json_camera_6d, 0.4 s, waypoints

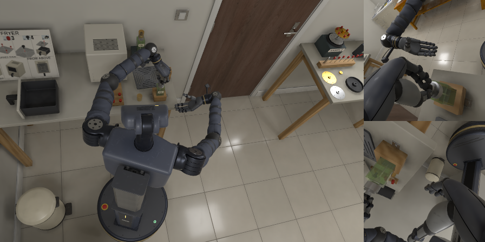R -9 -127 1634, -89 -11 -45, -43 55 72, 96, tips 15 -12 123, 21 106 124, 4 106 125, -13 107 122, -28 104 102. L -127 -251 1636, -15 47 87, -82 -55 15, 9, tips 16 -36 124, 25 -60 126, 6 -58 125, -10 -43 56, -22 -42 51. Base. Camera 2351, 18 -46 -87
{"right": {"position": [-0.009, -0.127, 1.634], "rotation": [-0.170, -0.831, 0.530, -0.431, 0.546, 0.718], "gripper": 0.096, "thumb": [0.015, -0.012, 0.123], "index": [0.021, 0.106, 0.124], "middle": [0.004, 0.106, 0.125], "ring": [-0.013, 0.107, 0.122], "little": [-0.028, 0.104, 0.102]}, "left": {"position": [-0.127, -0.251, 1.636], "rotation": [-0.551, 0.694, -0.464, -0.822, -0.549, 0.154], "gripper": 0.009, "thumb": [0.016, -0.036, 0.124], "index": [0.025, -0.060, 0.126], "middle": [0.006, -0.058, 0.125], "ring": [-0.010, -0.043, 0.056], "little": [-0.022, -0.042, 0.051]}, "base": [0.000, 0.000, 0.000]}

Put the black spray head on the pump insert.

{"right": {"position": [-0.009, -0.128, 1.633], "rotation": [-0.166, -0.830, 0.532, -0.431, 0.546, 0.718], "gripper": 0.096, "thumb": [0.015, -0.012, 0.123], "index": [0.021, 0.106, 0.124], "middle": [0.004, 0.106, 0.125], "ring": [-0.013, 0.107, 0.122], "little": [-0.028, 0.104, 0.102]}, "left": {"position": [-0.128, -0.250, 1.638], "rotation": [-0.557, 0.689, -0.464, -0.817, -0.554, 0.159], "gripper": 0.018, "thumb": [0.014, -0.031, 0.124], "index": [0.026, -0.065, 0.126], "middle": [0.006, -0.065, 0.125], "ring": [-0.011, -0.043, 0.056], "little": [-0.021, -0.042, 0.052]}, "base": [0.000, 0.000, 0.000]}
